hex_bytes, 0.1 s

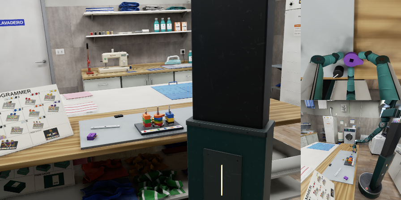R 392 446 1376, 0 100 0, 97 0 -25, 46, tips 0 -31 152, 27 16 152, -27 16 152. Base. Camera 473, -1 23 97, 100 5 0

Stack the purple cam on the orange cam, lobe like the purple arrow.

800800800800800800BDD80080C800800800800800800800800800800
